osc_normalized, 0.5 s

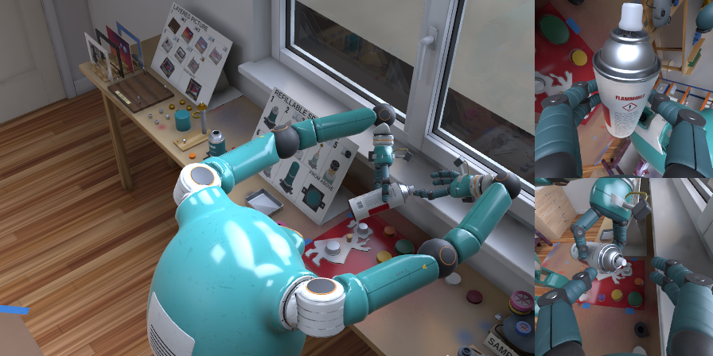R 616 -56 301, -18 84 -50, 98 15 -11, 75, tips 0 -47 146, 12 46 147, -12 45 146. L 532 27 247, -43 -53 -73, -49 -53 69, 59, tips 0 38 145, 12 -37 147, -12 -38 147. Base. Camera -557 -831 1562, 45 58 -68, 78 -62 -1

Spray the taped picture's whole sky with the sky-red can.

[-0.095, -0.153, 0.008, -0.028, -0.038, -0.478, -0.19, 0.000, 0.000, 0.000, 0.000, 0.000, 0.000, 0.000, 0.000, 0.000, -0.206, 0.218, 0.191, -0.254, -0.016, 0.048, 0.30, 0.000, 0.000, 0.000, 0.000, 0.000, 0.000, 0.000, 0.000, 0.000, 0.000, 0.000, 0.000]
